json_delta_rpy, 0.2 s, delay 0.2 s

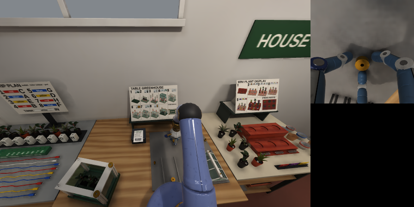R 549 -72 25, 1 0 -100, 99 -15 1, 40, tips 0 -28 146, 24 14 146, -24 14 147. Base. Camera 28 143 805, 81 -8 -58, -9 -100 0

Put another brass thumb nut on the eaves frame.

{"arm": {"grip": 0.17, "thumb": {"thumb_x": 0.0, "thumb_y": 4.0, "thumb_z": 0.0}, "index": {"index_x": -2.8, "index_y": -1.5, "index_z": 0.0}, "middle": {"middle_x": 2.8, "middle_y": -2.5, "middle_z": 0.0}}}
